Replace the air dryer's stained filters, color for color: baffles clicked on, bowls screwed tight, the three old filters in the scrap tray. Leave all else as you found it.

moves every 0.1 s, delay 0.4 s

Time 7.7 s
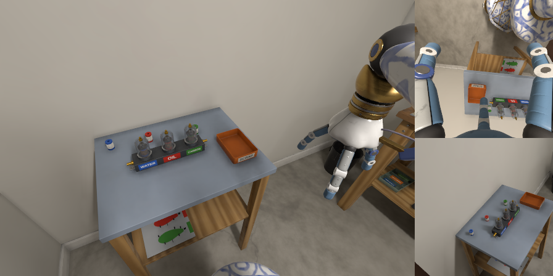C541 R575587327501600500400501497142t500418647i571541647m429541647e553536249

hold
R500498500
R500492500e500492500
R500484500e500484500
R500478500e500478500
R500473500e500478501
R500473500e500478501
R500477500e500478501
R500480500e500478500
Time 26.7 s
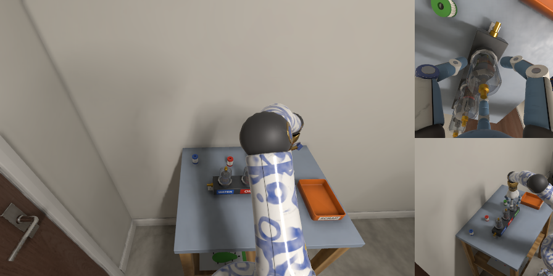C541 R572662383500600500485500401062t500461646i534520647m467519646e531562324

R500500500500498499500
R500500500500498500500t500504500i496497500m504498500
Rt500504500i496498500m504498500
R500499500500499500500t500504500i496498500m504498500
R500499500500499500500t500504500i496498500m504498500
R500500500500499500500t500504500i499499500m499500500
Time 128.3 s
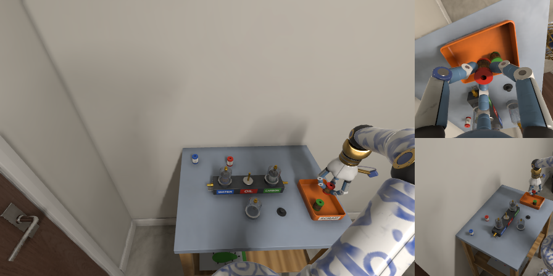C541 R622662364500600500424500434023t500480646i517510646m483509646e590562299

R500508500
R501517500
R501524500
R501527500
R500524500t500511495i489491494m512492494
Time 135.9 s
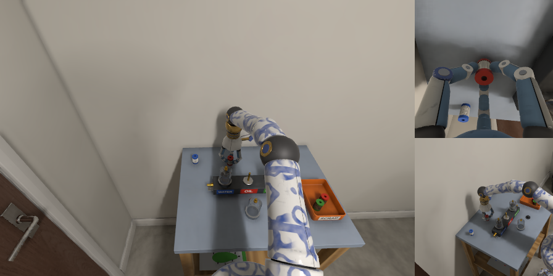C541 R532675415500600500472500404023t500481646i518510646m483510646e550589339

R519466459499503501500
R519469459499503501500
R519473459499503500500
R516484466499503500500
R511497476499502500500
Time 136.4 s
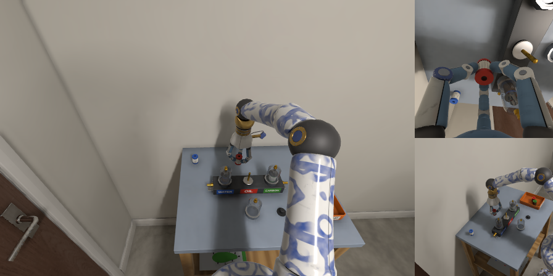C541 R540656398500600501467501406023t500481646i518510646m483510646e560566324

R506505487
R502504496499501500500
R500501499
R500500500499500500500
hold
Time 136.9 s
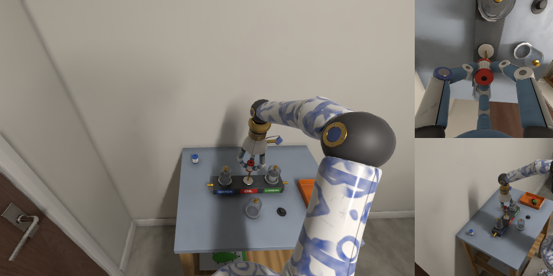C541 R547650383500600501463501407023t500481646i518510646m483510646e563554310

hold
R500501500
R500503500
R501505500
R501505500
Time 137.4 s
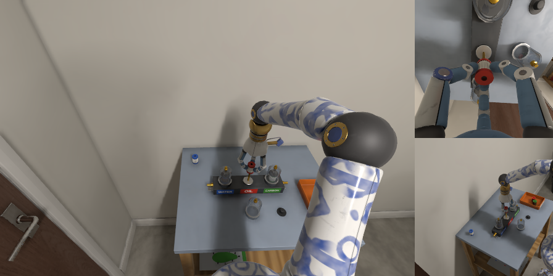C541 R547651383500600500463500407023t500481646i518510646m483510646e563554311

R501505500
R500505500
R500506500i487494494m513492493
R500504500
hold
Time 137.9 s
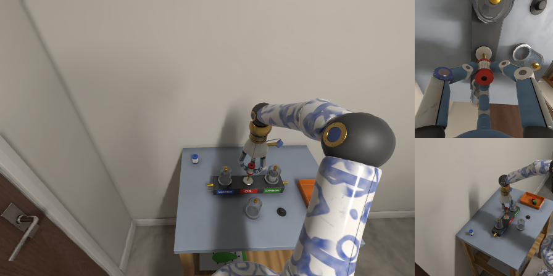C541 R548653383500600500463500407023t500481646i518510646m483510646e564555312

hold
R500507500
R500514500
R500519500
R500519500
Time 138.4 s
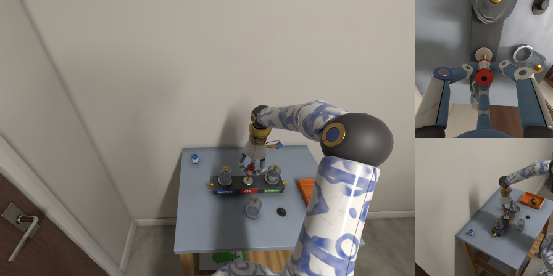C541 R548655383500600500463500407023t500481646i517510646m483510646e564556312

R500518500
R500514500
R500508500
hold
hold
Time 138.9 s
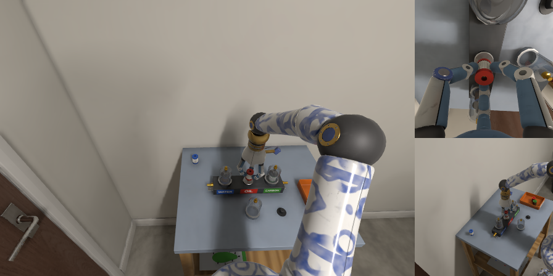C541 R548664383500600500463500407023t500481646i517510646m483510646e565559316

hold
R500500500500499500500t500505498i493497497m507496497
Rt500499500i499500500m501500500
Ri501500500m499500500
R500499500t500499500i501501500m499501500
R500499500500501500500t500498500i502501500m499501500
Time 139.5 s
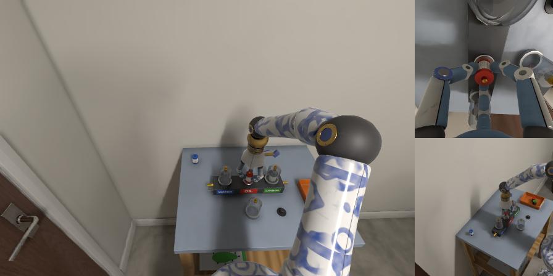C541 R548666383500600500464500407023t500481646i517510646m482510646e565560317

R500499500t500497500i502501500m498501500
R500495500t500494500i505503500m495503500
R500489500i504502500
R500481500t500496500m497502500
R501475498500501500500
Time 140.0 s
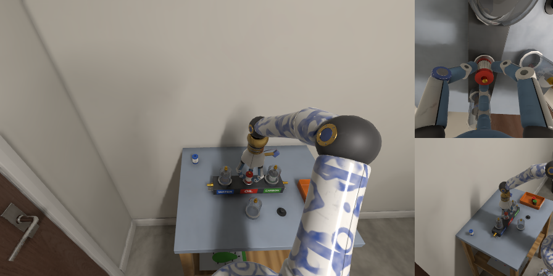C541 R548666383500600500463500407029t500478646i520512646m480511647e565560317

R506469494500503500500i501500500
R513468487500504500500
R523476477500505500500
R532485469500506500500
R536494465499507500500
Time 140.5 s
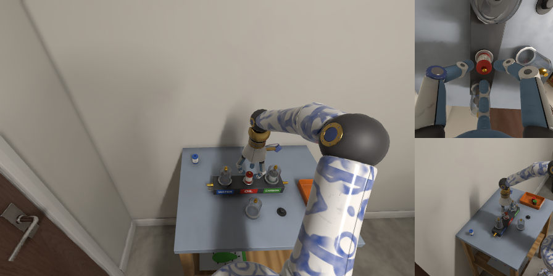C541 R549655382500600500461500408039t500472646i524514647m476514647e564555311

R537501465499507500500
R536510466499507500500
R534518468500508500500
R528529473500508500500
R521537480499507500500
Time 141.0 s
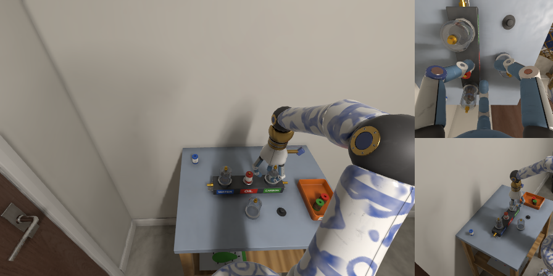C541 R564648367500600500452500412040t500472646i524514647m476514647e566546296

R513541487499507500500
R507541493500507499500
R503532497500506499500
R501522499500505499500
R500510500
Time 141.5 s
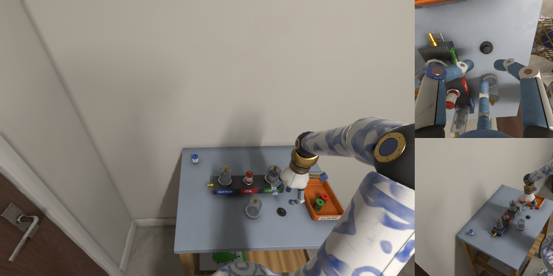C541 R577664355499600500440499420040t500472646i524514647m476514647e572547294

hold
R500500500
hold
hold
hold
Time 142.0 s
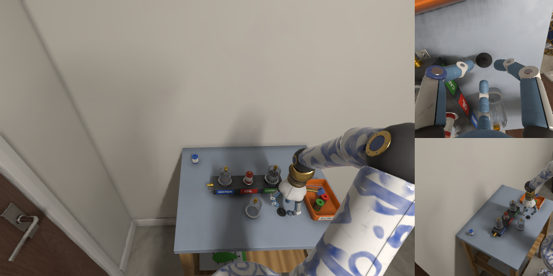C541 R578674354500600500435500424040t500472646i524514647m476514647e574551299

R499505500
R499511500
R500516500
R500516500
R500513500
R500509500
hold
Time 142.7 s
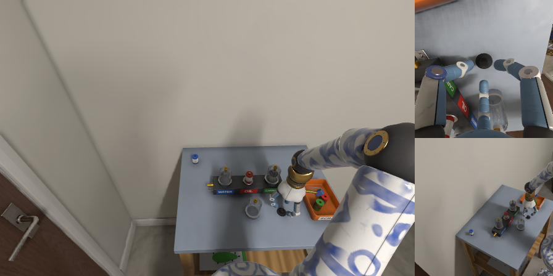C541 R578677354500600500435500424040t500472646i524514647m476514647e575553302

hold
hold
Rt500502500i498499500m503498500
Rt500505500i496498500m505497500
hold
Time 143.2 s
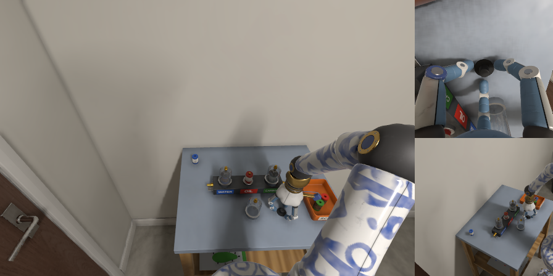C541 R578683354500600500435500424040t500472646i524514647m476514647e576555304

Rt500505500i496498500m505497500
Rt500505500i496498500m505497500
Rt500505500i496497500m505497500
Rt500505500i496497500m505497500
Rt500505500i496497500m505497499
Rt500505500i495498500m505497499
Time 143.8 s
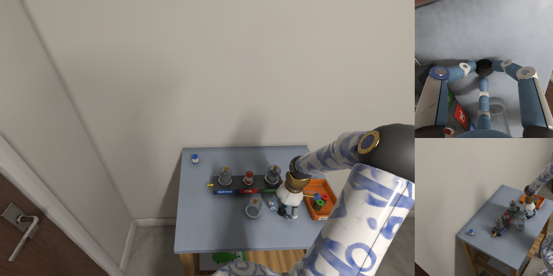C541 R578682354500600500435500424028t500478646i520512647m481511647e576555304

Rt500505500i495498500m505497500
Rt500505497i492496496m507496496
Rt500517490i478487485m522487484
Rt500527481i466480470m534481469
Rt500530479i464479466m536480465
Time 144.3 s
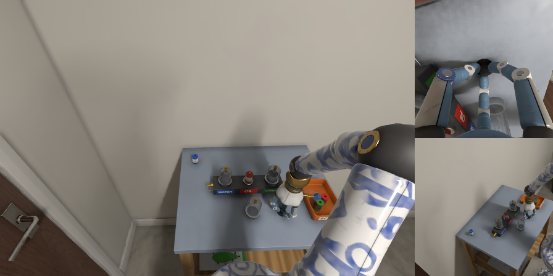C541 R578682354500600500435500424015t500485647i515508647m487507647e576555304

Rm536481467
hold
Rt500528480
hold
hold
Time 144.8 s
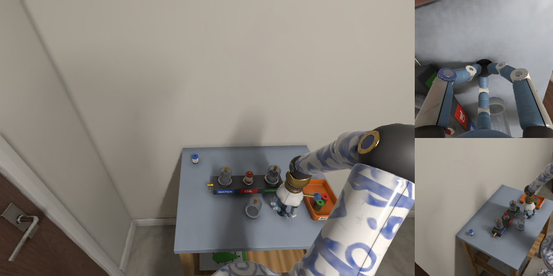C541 R578682354500600500435500424010t500488645i513508646m489505645e576555304

R500490500500498500500
R500479500500496500500
R499467500500495500500
R498459502500495501500
R493454507500495501500
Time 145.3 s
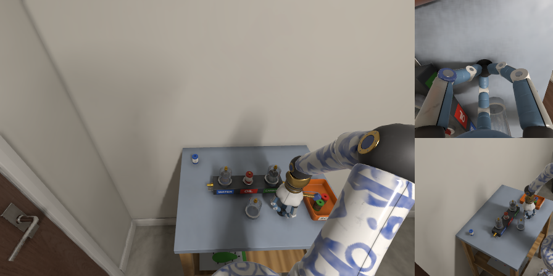C541 R578682354500600500435500424010t500488645i513508646m489506645e576554303

R488453512500494500500
R480459519500494500500
R474466525499494501500
R469474530499493501500
R466482532500493500500
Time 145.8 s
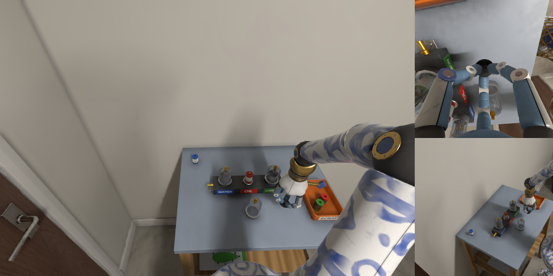C541 R576662356500600500442500418010t500488645i513508646m489506645e570546293

R465489534500493500500t500527481i465478467m536481467
R464495535500494500500
R468505532500494500500
R473513526501495500500
R483517516501495501500
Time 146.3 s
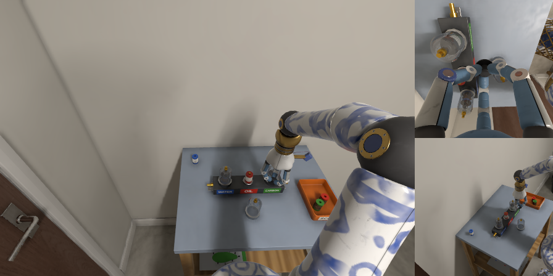C541 R561648370500600500452500412010t500488645i513508646m489506645e565548300

R492516508501496501500
R498510502501497500500
hold
hold
hold
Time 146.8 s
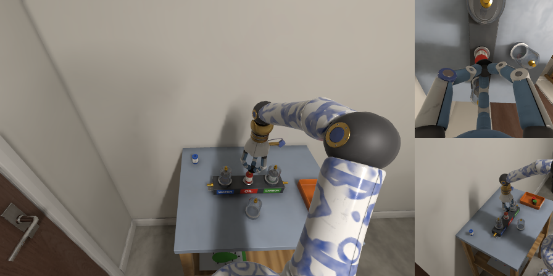C541 R548652383500600500461500408010t500488645i513508646m489506645e564555311

hold
R500502500
R499504501i465477466m536482467
R499506501
R499506501
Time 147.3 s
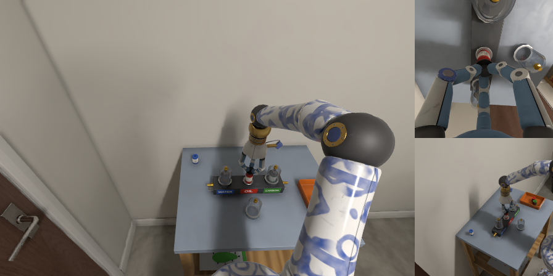C541 R547654383500600500463500407010t500488645i513508646m489506645e564555312

R500505500
R500505500
R500505500
R500505500
R500507500
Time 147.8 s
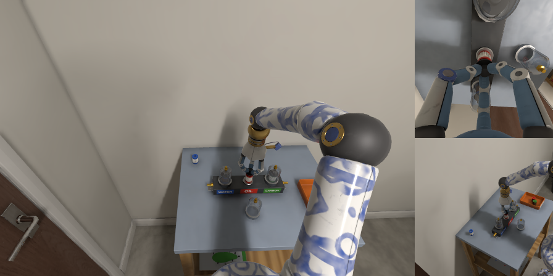C541 R547657383500600500463500407010t500488645i513507646m490506645e564556313

hold
R500498501
hold
hold
R500499500
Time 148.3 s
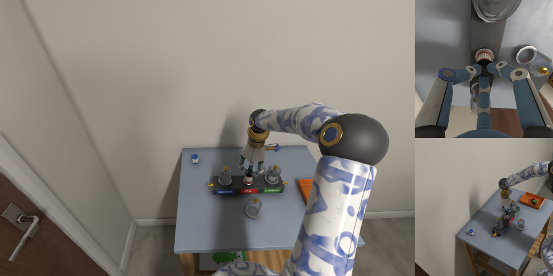C541 R547659383500600500463500407010t500488645i513507646m490506645e564557314

hold
hold
R500503500
R499506500
R499508500
R500508500t500527482i464479466
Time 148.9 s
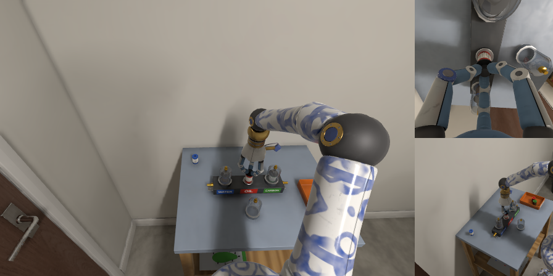C541 R547658383500600500463500407010t500488645i514507646m490506645e564557313

R500510500
R500511500t500528481i464480468m534479468
R500511500
hold
hold
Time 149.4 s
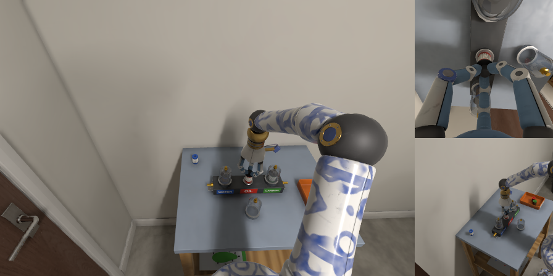C541 R547659384500600501463501407010t500488645i514507645m490506645e564557315

R500513500
R500514500
R500515500
hold
hold
R500507500
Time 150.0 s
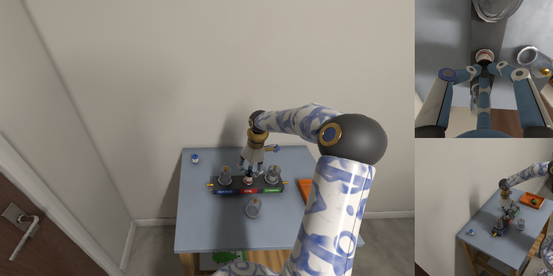C541 R547659384500600501463501407010t500488645i513507645m490506645e564557315

R500501500
R499497500
R499494500
hold
hold
R500499499
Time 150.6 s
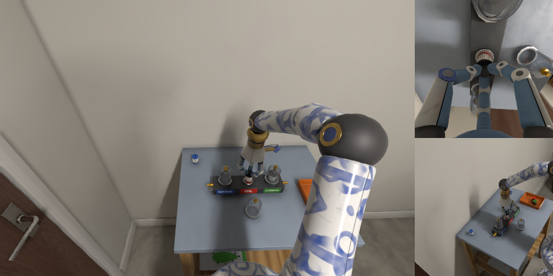C541 R547659383500600500463501407010t500488645i513508645m490506645e564557314

hold
hold
hold
R500500500
hold
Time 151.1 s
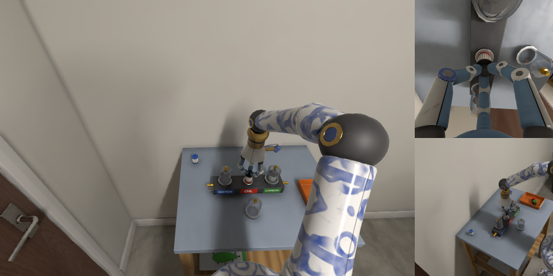C541 R547659383500600500463500407010t500488645i513507645m490506645e564557313

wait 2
R500499499t500527481i465480470m534481469
R500497500500499500500t500514492i481489488m518489488
R500495500500498500500t500500499i499500500m501500500
R500495500500499500500t500499500i501500500m499500500
Rt500499500i501500500m499501500
R499497500500501500500t500499500i501500499m499501499
R500499500t500497500i502501499m498501499
R500500500500501500500t500490501i508505500m491505500
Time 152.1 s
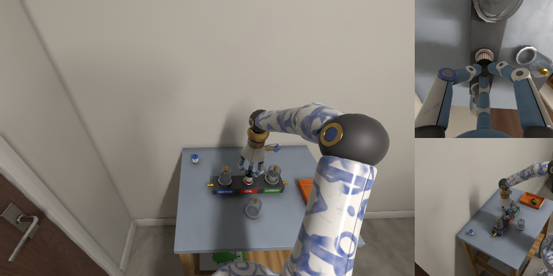C541 R547658383500600500465500407013t500486645i515508646m488507646e564557313

R500499500t500484501i513508500m486508501
R500492500t500481501i516510501m483510501
R500485498t500486500m486508500
R501484486500501500500t500492500m491505500
R501486471
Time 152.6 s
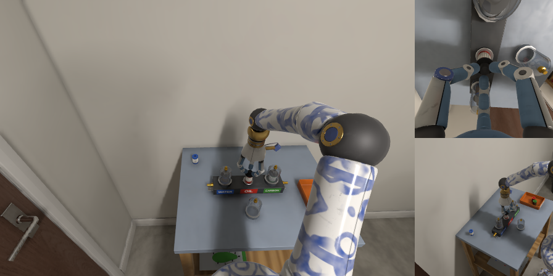C541 R547658383500600500463500407027t500479646i520511646m483510646e564557313

R502491457
R502497449499501500500
R502504448
R502510453499501500500
R501515468
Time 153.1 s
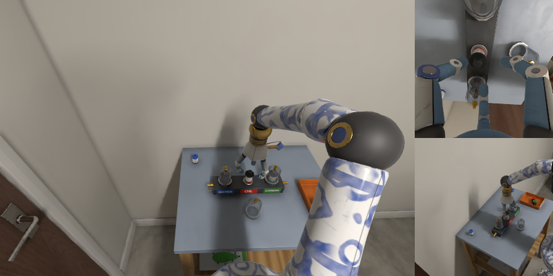C541 R547651375500600501462501407061t500462647i534520647m467519646e562549303

R501516483499501500500
R501510494
hold
hold
hold
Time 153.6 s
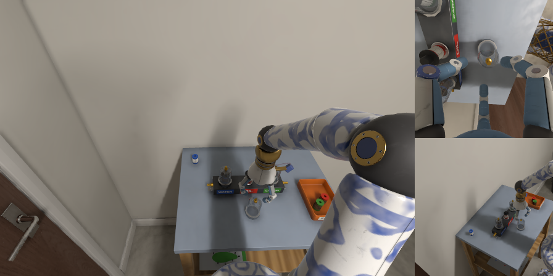C541 R548655354500600500461500408061t500461647i534520647m467519646e559542291

R500510500
R501520500
R501529501
R501533500
R500529500
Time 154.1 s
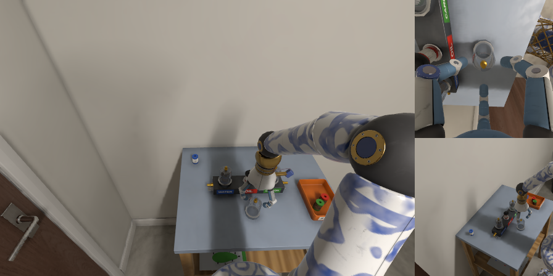C541 R548657353500600500460500408061t500461647i534520647m467519646e560542292

R499520500
R500510500
R500503499
hold
hold
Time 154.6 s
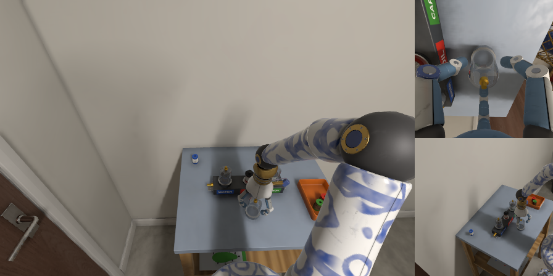C541 R548672353500600499460499408061t500461647i534520647m467519646e563548302

Rt500503500i498498500m502499500
Rt500505500i496497500m504498500
Rt500505500i496497500
Rt500505500i495498500m504498500
Rt500505500i495498500m504498500
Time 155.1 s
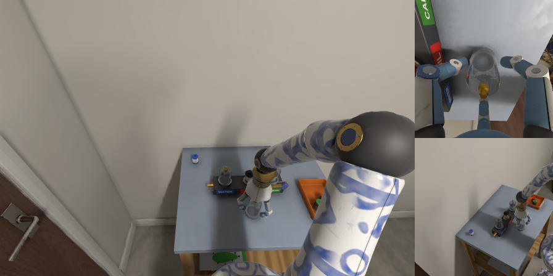C541 R548674353500600500461500408061t500462647i534519647m467519646e563549302

Rt500502500i495498500m504498500
Rt500499500i500499500m504498500
Rt500506498i493496498m506496498
Rt500517494i480489491m518489492
Rt500527489i469483483m529483484
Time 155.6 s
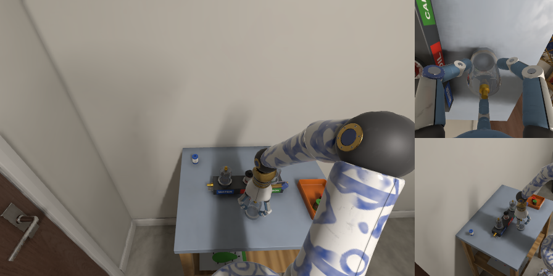C541 R548673353500600500461500408048t500468647i528516647m473516647e563549303

R500498500t500527487i467481480m531482481
R500490501500497500500t500526488i468480481m531482482
R500480502500493500500
R500467506500490500500
R500457511500489501500i469479481
R500452520500489501500
R499452529500488500500
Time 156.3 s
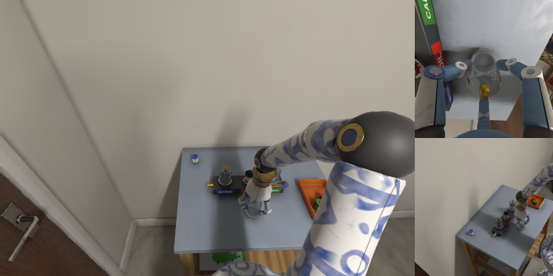C541 R548671353500600500463500407044t500471646i526516646m474515646e563547300

R498456538500488500500
R498462543500488500500
R499473546500488500500
R498485545500489500500
R499502532500490500500
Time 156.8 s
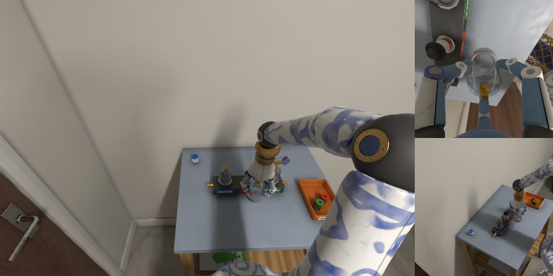C541 R548648363500600500483500401044t500471646i526516646m474515646e562544295

R499513516500492500500
R500512504501495500500
R500505501501498500500
hold
R500499500
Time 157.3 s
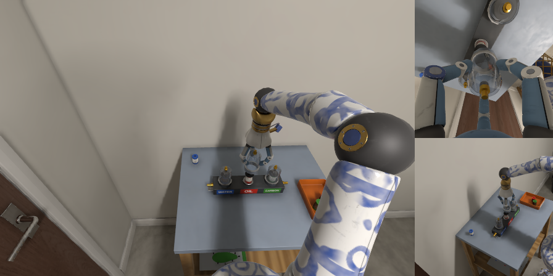C541 R547640382500600499502499400044t500471646i526516646m474515646e566553308

R500501500
R500510500500498500500
R500520500500497500500
R501528500500496500500
R500530500500495500500
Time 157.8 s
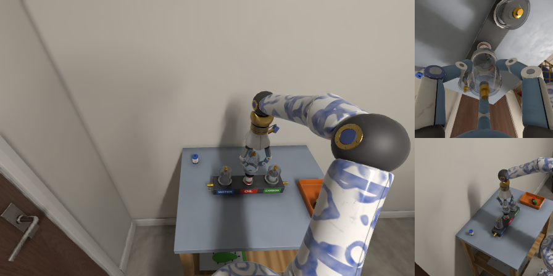C541 R547643383500600500505500400044t500471646i526516646m474515646e566553308

R500527500500495500500
R500521499501496500500
R500512499501497500500
hold
hold
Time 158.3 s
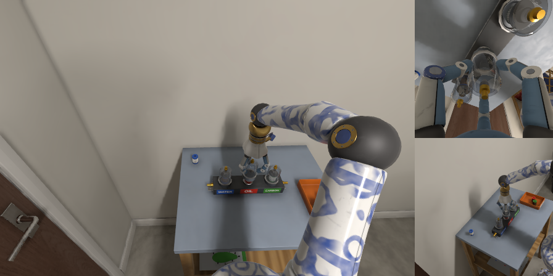C541 R547656383500600499513499401044t500471646i526516646m474515646e568558313

hold
R500500500
R500502500
R500504500i469478481m531483482
R500504500
hold
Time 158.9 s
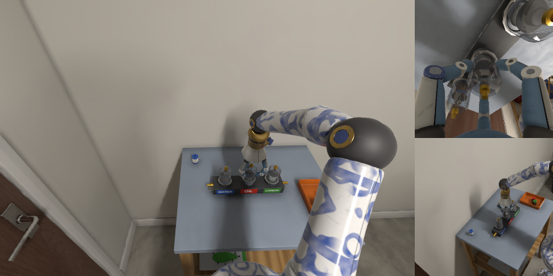C541 R547659383500600500515500401044t500471646i526516646m474515646e569559314

R500501500
hold
hold
hold
hold
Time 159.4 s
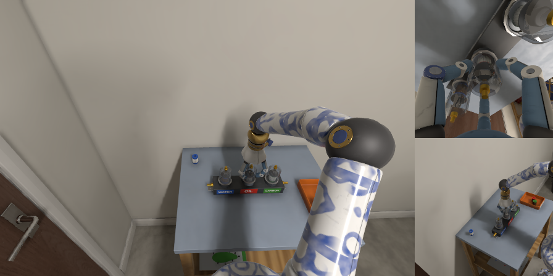C541 R547661383500600500515500401043t500471646i527515646m475516645e569560315

R500499500500509500500i469479481m530481482
R500499500500518500500
R500499500500529500500
R500499500500538500500
R500499500499548500500
R500499500499555500500
